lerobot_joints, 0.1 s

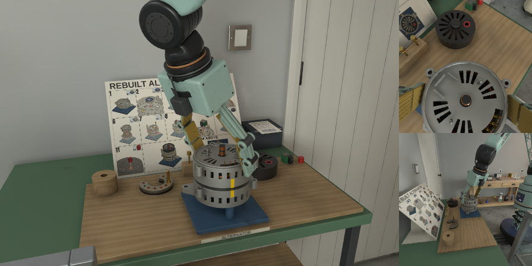R joints -26 48 86 -31 49 107, 886 271 147, 19 -34 -92, -86 -50 1, 142. Torso joints 148. Camera 245 492 470, 90 -23 -36, -26 -97 -2
{"j1.pos": -26.0, "j2.pos": 48.2, "j3.pos": 86.3, "j4.pos": -31.3, "j5.pos": 48.7, "j6.pos": 107.3, "grip.pos": 80, "t1.pos": 147.5}

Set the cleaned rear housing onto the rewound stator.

{"j1.pos": -26.0, "j2.pos": 48.2, "j3.pos": 86.4, "j4.pos": -31.3, "j5.pos": 48.7, "j6.pos": 107.3, "grip.pos": 88, "t1.pos": 147.5}
